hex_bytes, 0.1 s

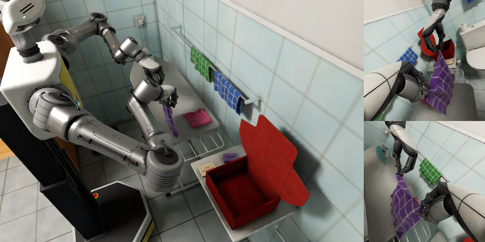R -102 698 825, 9 99 14, 51 -16 85, 0, tips 18 48 133, 25 60 136, 7 58 135, -11 54 131. L -172 705 1002, 15 99 -8, -87 17 46, 0, tips 19 -51 132, 26 -61 136, 6 -56 133, -11 -55 131. Base. Camera 999, -4 70 71, 100 6 0

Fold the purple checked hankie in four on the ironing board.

8347CC82181B805784FFF8008008008008008008008008008008008008368458287DF80784CFFF800800800800800800800800800800800800800800800
